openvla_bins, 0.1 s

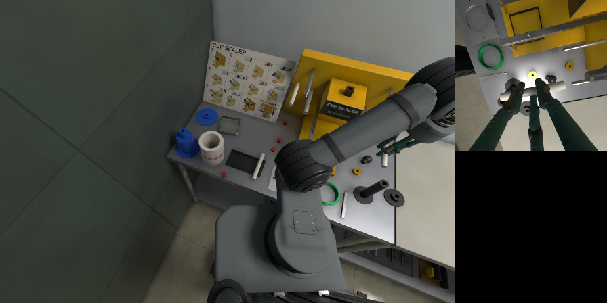R 576 -3 746, -12 46 88, -13 -89 44, 27. Base. Head -1 60. Camera 841, 0 -50 -87

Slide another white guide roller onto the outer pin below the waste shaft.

130 124 129 128 128 128 0 128 128 128 128 128
